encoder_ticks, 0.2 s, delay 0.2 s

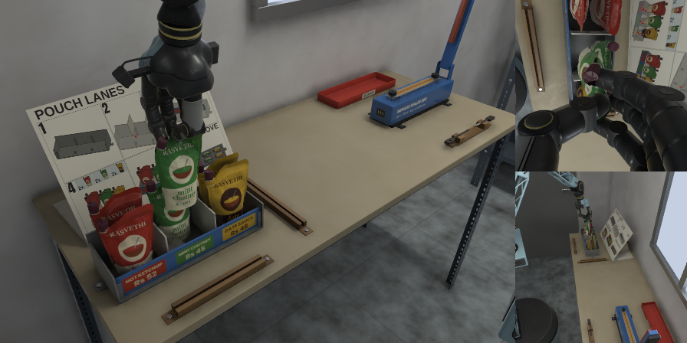R joints -17 26 6 106 -19 38 49, 708 216 288, 24 -7 -97, 94 -22 25, 0, tips 0 -3 172, 30 -1 175, 0 18 184, -30 -2 175. Torso joints 579. Base. Camera 197 632 642, 52 -64 -56, -78 -63 0
1856,2340,2120,3257,1836,2483,2610,0,0,-3,172,30,-1,175,0,18,184,-30,-2,175,579,0,0,2048

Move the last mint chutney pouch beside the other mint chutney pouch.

1862,2358,2130,3271,1814,2448,2622,0,0,4,169,30,-2,175,0,-4,175,-30,-1,175,580,0,0,2048
